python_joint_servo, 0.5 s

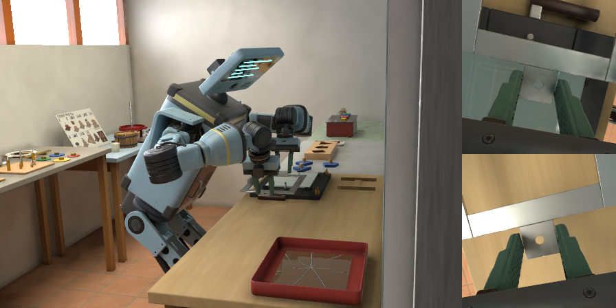R joints 104 79 -62 129 -74 84 -40, 387 -294 87, 1 34 -94, 100 -1 1, 36. L joints 113 25 -73 122 -93 85 6, 386 -5 89, 0 -35 -94, -100 0 -1, 36. Torso joints 331. Base. Camera 800 -1881 533, -31 93 -19, 95 31 -4
right.servo_j([1.808, 1.382, -1.079, 2.254, -1.294, 1.471, -0.695])
right.gripper.move(0.036)
left.servo_j([1.974, 0.433, -1.278, 2.138, -1.616, 1.485, 0.105])
left.gripper.move(0.036)
torso.move(0.331)
base.move(0.000, 0.000, 0.000)

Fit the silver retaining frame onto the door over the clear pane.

right.servo_j([1.867, 1.040, -1.129, 2.364, -1.420, 1.469, -0.267])
right.gripper.move(0.000)
left.servo_j([1.906, 0.832, -1.173, 2.356, -1.492, 1.485, -0.068])
left.gripper.move(0.000)
torso.move(0.333)
